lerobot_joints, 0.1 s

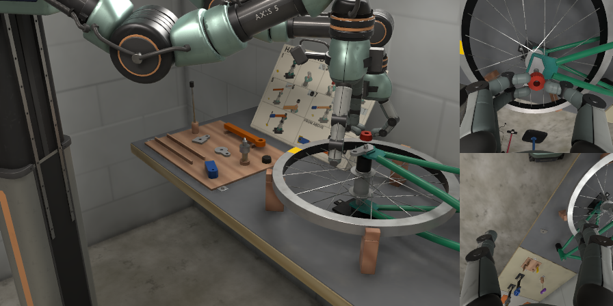R joints 47 -12 68 -9 -115 -85, 620 -137 1159, 0 0 -100, 0 100 0, 126, tips 0 -75 146, 12 74 147, -12 74 147. L joints 45 -3 46 -2 -90 164, 642 212 1012, 2 0 -100, 95 -30 2, 18, tips 0 20 130, 12 -16 131, -12 -16 131. Torso joints 930. Base. Camera 681 -831 1461, -29 85 -44, 95 32 -2
{"right_j1.pos": 46.8, "right_j2.pos": -12.5, "right_j3.pos": 68.2, "right_j4.pos": -9.5, "right_j5.pos": -115.3, "right_j6.pos": -84.8, "right_grip.pos": 100, "right_thumb_x.pos": 0.0, "right_thumb_y.pos": -74.9, "right_thumb_z.pos": 145.6, "right_index_x.pos": 11.5, "right_index_y.pos": 73.6, "right_index_z.pos": 146.7, "right_middle_x.pos": -11.5, "right_middle_y.pos": 73.6, "right_middle_z.pos": 146.7, "left_j1.pos": 44.8, "left_j2.pos": -2.6, "left_j3.pos": 46.1, "left_j4.pos": -1.7, "left_j5.pos": -89.6, "left_j6.pos": 164.3, "left_grip.pos": 15, "left_thumb_x.pos": 0.0, "left_thumb_y.pos": 19.6, "left_thumb_z.pos": 129.6, "left_index_x.pos": 11.5, "left_index_y.pos": -16.0, "left_index_z.pos": 130.9, "left_middle_x.pos": -11.5, "left_middle_y.pos": -15.9, "left_middle_z.pos": 131.0, "t1.pos": 930.3, "forward.pos": 0.0, "left.pos": 0.0, "turn_left.pos": 0.0}

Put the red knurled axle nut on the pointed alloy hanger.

{"right_j1.pos": 46.8, "right_j2.pos": -12.5, "right_j3.pos": 68.1, "right_j4.pos": -9.4, "right_j5.pos": -115.3, "right_j6.pos": -84.8, "right_grip.pos": 100, "right_thumb_x.pos": 0.0, "right_thumb_y.pos": -74.9, "right_thumb_z.pos": 145.6, "right_index_x.pos": 11.5, "right_index_y.pos": 73.6, "right_index_z.pos": 146.8, "right_middle_x.pos": -11.5, "right_middle_y.pos": 73.6, "right_middle_z.pos": 146.8, "left_j1.pos": 44.6, "left_j2.pos": -2.0, "left_j3.pos": 44.9, "left_j4.pos": -1.1, "left_j5.pos": -87.6, "left_j6.pos": 165.0, "left_grip.pos": 3, "left_thumb_x.pos": 0.0, "left_thumb_y.pos": 15.8, "left_thumb_z.pos": 127.9, "left_index_x.pos": 11.5, "left_index_y.pos": -13.4, "left_index_z.pos": 129.3, "left_middle_x.pos": -11.5, "left_middle_y.pos": -13.2, "left_middle_z.pos": 129.3, "t1.pos": 930.3, "forward.pos": -0.1, "left.pos": 0.1, "turn_left.pos": 0.0}
